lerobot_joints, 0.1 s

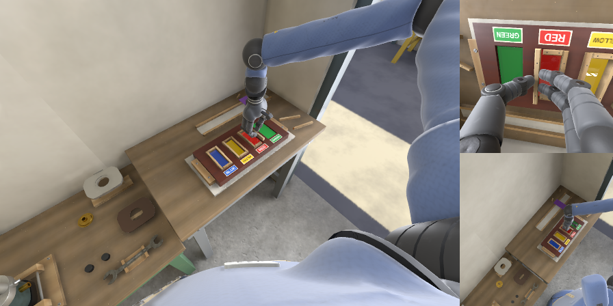R joints 99 42 -116 110 -73 -6 41, 712 -272 84, 5 -10 -99, -44 89 -11, 5, tips 0 -14 176, 15 13 177, -15 14 178. Torso joints 798. Base. Head -13 53. Camera 129 -23 745, 58 -13 -80, -23 -97 0
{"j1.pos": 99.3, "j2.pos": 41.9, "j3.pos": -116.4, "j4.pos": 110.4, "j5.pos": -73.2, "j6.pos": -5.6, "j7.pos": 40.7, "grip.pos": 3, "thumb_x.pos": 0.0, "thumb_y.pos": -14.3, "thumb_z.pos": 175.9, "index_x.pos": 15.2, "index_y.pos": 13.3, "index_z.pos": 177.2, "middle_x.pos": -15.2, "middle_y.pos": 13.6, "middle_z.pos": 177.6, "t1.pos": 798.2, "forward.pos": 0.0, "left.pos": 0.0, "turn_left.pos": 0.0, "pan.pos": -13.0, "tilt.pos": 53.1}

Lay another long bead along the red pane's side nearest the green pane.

{"j1.pos": 99.1, "j2.pos": 42.8, "j3.pos": -116.2, "j4.pos": 111.4, "j5.pos": -72.2, "j6.pos": -7.4, "j7.pos": 41.4, "grip.pos": 0, "thumb_x.pos": 0.0, "thumb_y.pos": -6.3, "thumb_z.pos": 172.7, "index_x.pos": 15.2, "index_y.pos": 7.5, "index_z.pos": 175.2, "middle_x.pos": -15.2, "middle_y.pos": 7.6, "middle_z.pos": 175.6, "t1.pos": 798.1, "forward.pos": 0.0, "left.pos": 0.0, "turn_left.pos": 0.0, "pan.pos": -13.1, "tilt.pos": 52.9}
